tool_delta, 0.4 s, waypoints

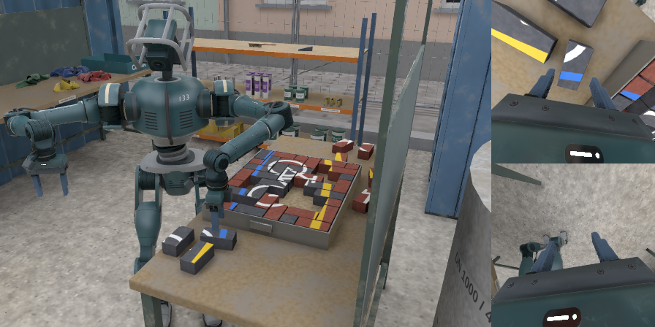R -618 641 1201, 0 100 0, -99 0 -10, 68. L -90 721 1152, 0 100 -1, 16 1 99, 68. Base. Camera 811, 0 41 91, 100 0 0

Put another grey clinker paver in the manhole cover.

R500500500 L499500537500499510500 B500500500
